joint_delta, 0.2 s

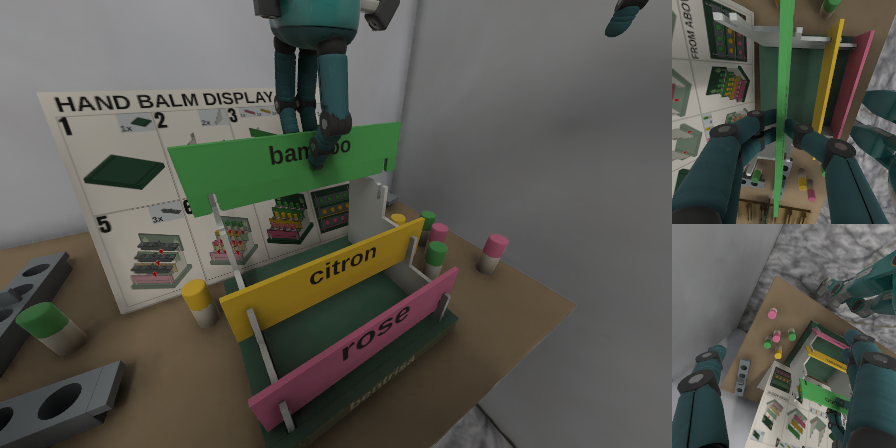R joints 100 120 -72 129 -63 95 91, 268 -400 344, 1 1 -100, -54 84 0, 126, tips 0 -75 146, 12 74 147, -12 74 147. L joints 110 13 -80 80 -85 85 -89, 402 -142 227, 10 1 -100, -99 -3 -10, 0, tips 0 7 144, 12 -10 146, -12 -10 146. Torso joints 479. Base. Head -30 33. Camera 185 -44 292, 73 -42 -55, -50 -87 0

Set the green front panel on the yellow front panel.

L490505495517489487511501t500478487i500517492m500517492 B500500500
